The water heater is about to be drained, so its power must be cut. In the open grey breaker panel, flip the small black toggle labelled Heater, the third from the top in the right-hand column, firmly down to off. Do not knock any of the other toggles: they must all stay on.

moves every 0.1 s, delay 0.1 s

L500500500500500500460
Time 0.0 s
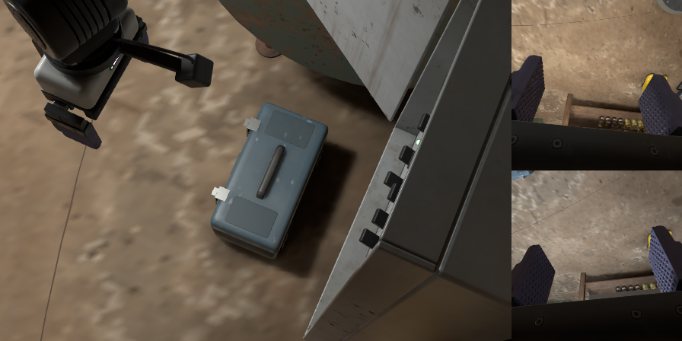C573 R440668216500600500458500409094e391634151 L462670323500600500459500409094e401632376

L504505500499500498460
L511513500497500494460
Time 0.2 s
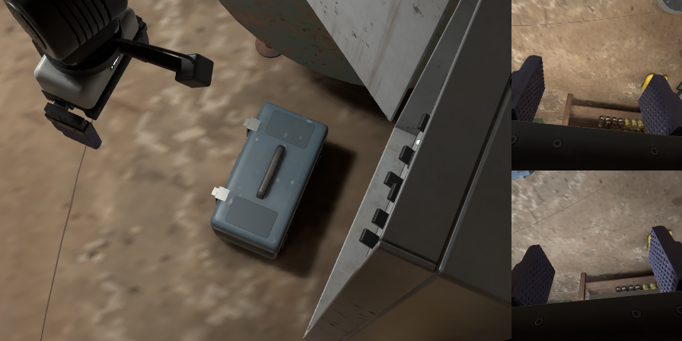C573 R440668216500600500458500409094e391634151 L463671323501600500459500409094e402633377

L519522499495500490500
L527529499494500487500
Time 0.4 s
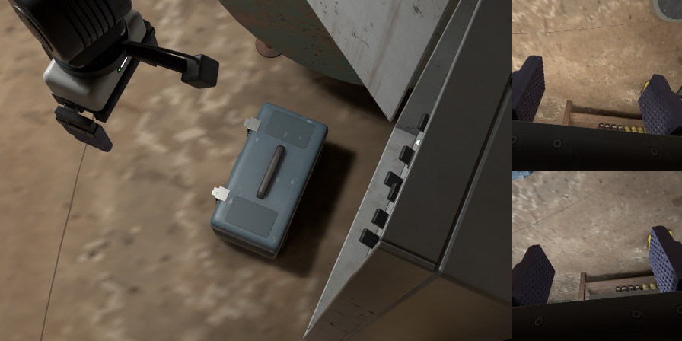C573 R440668216500600500459500409094e391634151 L467675323508600496459500409084e403638379

L531531498493500485460
L532531497492500484460
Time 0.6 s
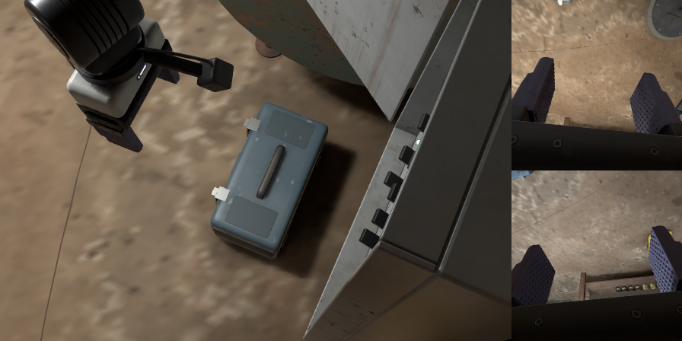C573 R440668216500600500459500409094e391634151 L474682322519598491459500409066e404645381

L534530497493500484460
L535529496493500484460
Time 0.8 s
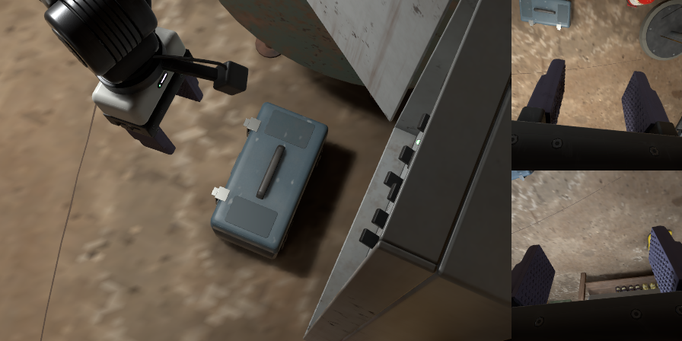C573 R439668216500600500459500409094e391634151 L481689322531594486458500409048e406653382

L536527494492500484460
L537524492492500484461
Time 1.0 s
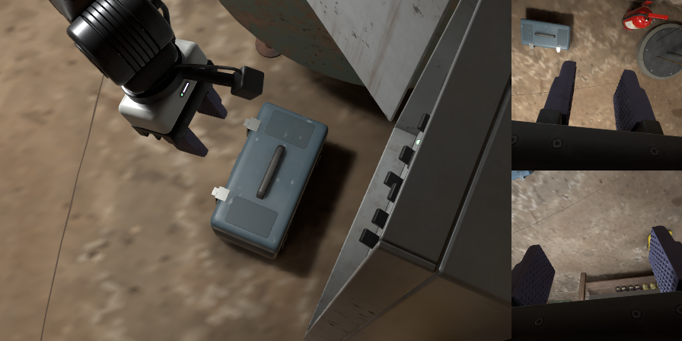C573 R439668216500600500459500409094e391634151 L489695321542589480458500409030e408660383

L539521491493500484500
L541517488493500484500e520565490
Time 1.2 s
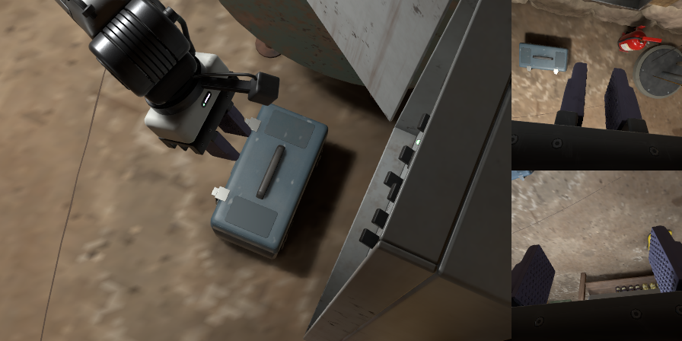C573 R440668216500600500458500409094e391634151 L498700319552582476458500409012e411670382

L537511488493500486500e518561486
L528504488495500489500e514541486
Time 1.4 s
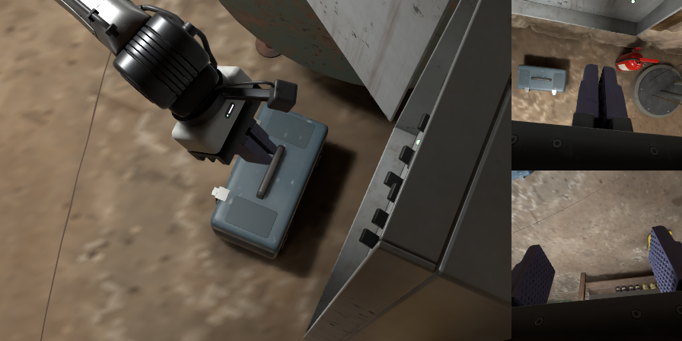C573 R439668216500600500459500409094e391634151 L506702316560575471458499409000e416685379

L517501493497499493500
L507500497
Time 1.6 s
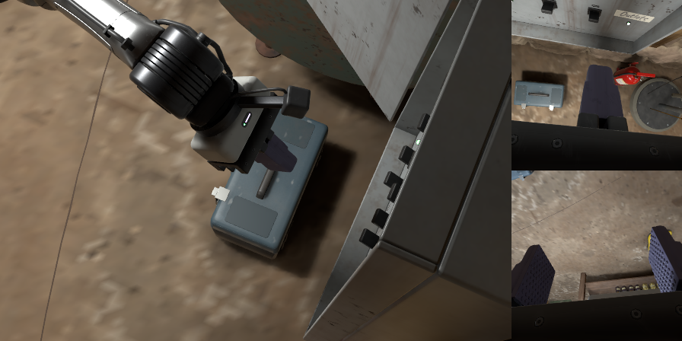C573 R440668216500600500459500409094e391634151 L510703314564571470458500409000e418690377

L502500500500500499500
hold
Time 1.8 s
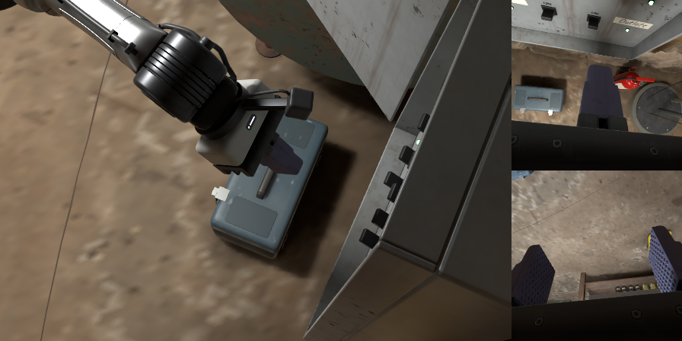C573 R440668216500600500459500409094e391634151 L511703314565570470458500409000e418690377

L500500500
L504500498499500497500
L512500495497500492500
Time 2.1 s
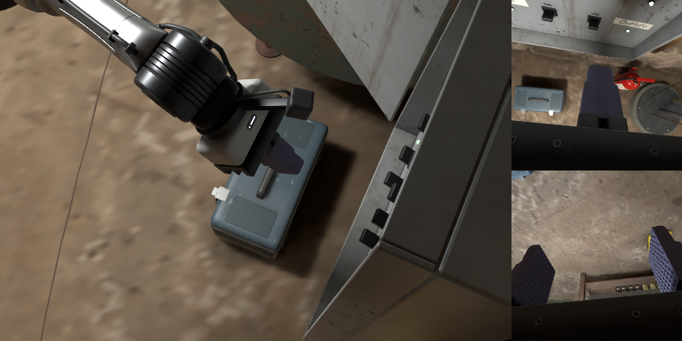C573 R439668216500600500459500409094e391634151 L511703314565570470458500409000e418691377

L521500491494500488500
L527500488492500485500
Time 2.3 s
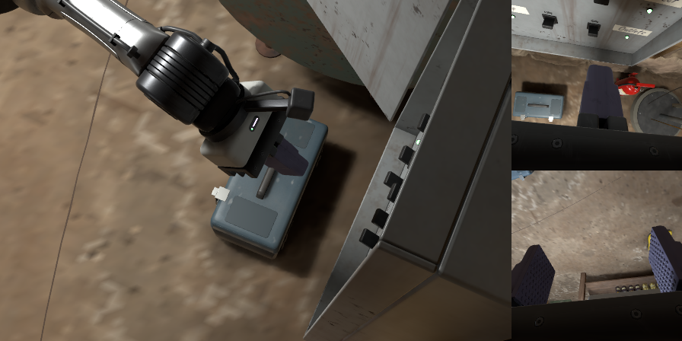C573 R440668216500600500458500409094e391634151 L514703313570564468458500409000e419695375

L530500485492500484500
L532501485492500484500
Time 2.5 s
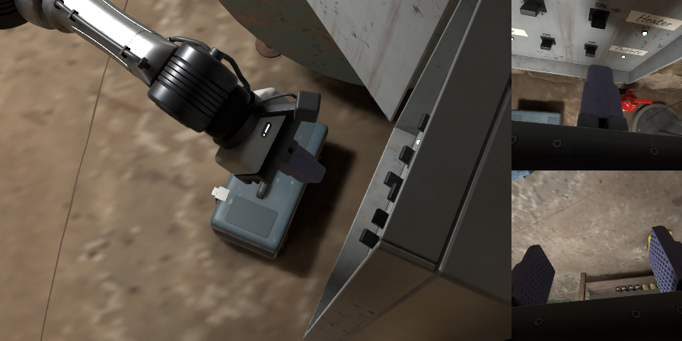C573 R440668216500600500458500409094e391634151 L521703310577553464458500409000e421702371

L531502485492500483500
L529503486492500483500
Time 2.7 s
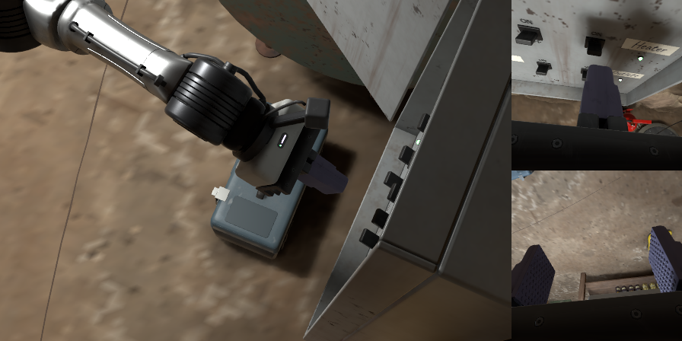C573 R440668216500600500458500409094e391634151 L528703307583541461458500409000e424709366

L524505488493500485500
L520506491494499487500
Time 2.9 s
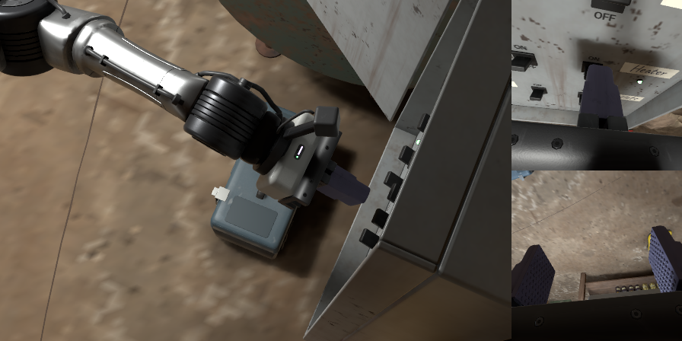C573 R440668216500600500458500409094e391634151 L534704304587528459457500410000e426714361

L514508494496499491500
L509510496
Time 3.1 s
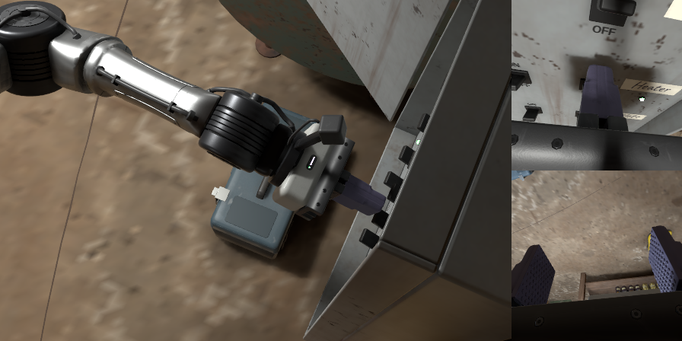C573 R440668216500600500458500409094e391634151 L538706302589519459458500409000e427718357

L504511498
L501513500
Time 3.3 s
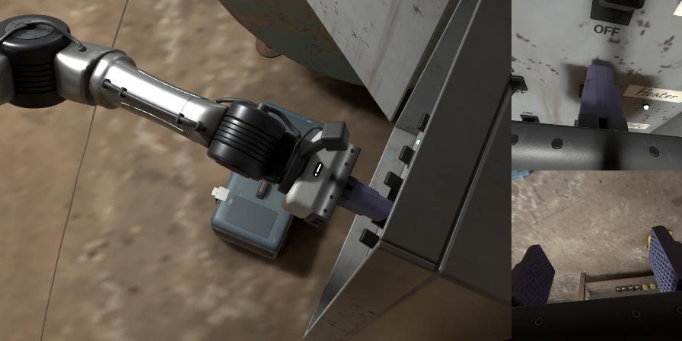C573 R440668216500600500459500409094e391634151 L539708301589517459458500409000e427720356

L500513500
L500512500
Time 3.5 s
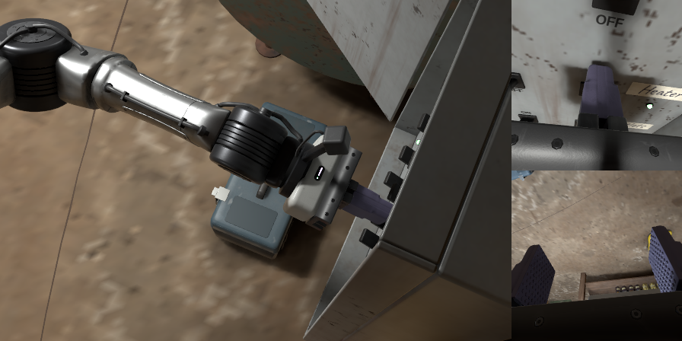C573 R440668216500600500459500409094e391634151 L539711302589517459458500409000e426721355

L500508500
L500504500500500500540
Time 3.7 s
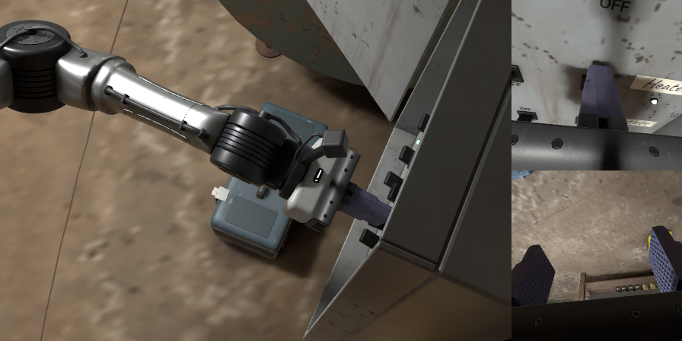C573 R440668216500600500459500409094e391634151 L539713302589517459458500409000e426721355

L496500502500500501540
L489499505500500502540
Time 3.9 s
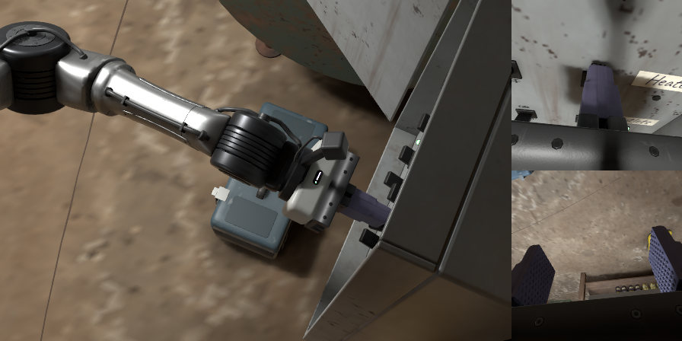C573 R440668216500600500458500409094e391634151 L539713302589518459458500409000e425721356

L480497510502500504540
L470496515504500507540
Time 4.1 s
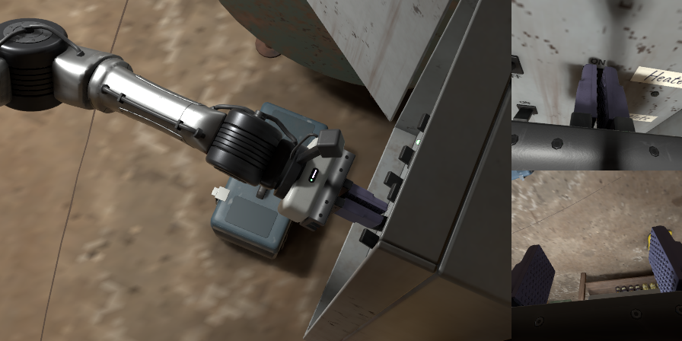C573 R440668216500600500459500409094e391634151 L536713303589520459458500409015e422720359

L464494519505500511540
L461494520506500513540
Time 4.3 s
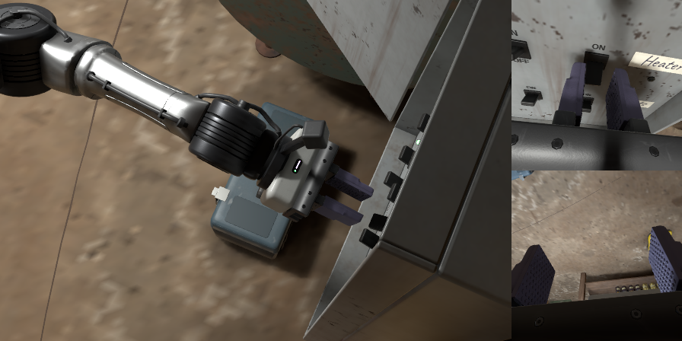C573 R440668216500600500459500409094e391634151 L528712307588527460458500409033e417715367

L464494518506501513540
L469496514506501512540
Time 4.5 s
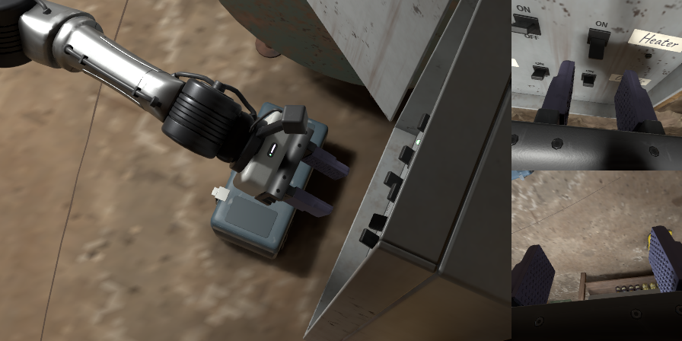C573 R440668216500600500459500409094e391634151 L520711311585537461458500409051e413707375

L479497509504500508539
L491499503502500504500
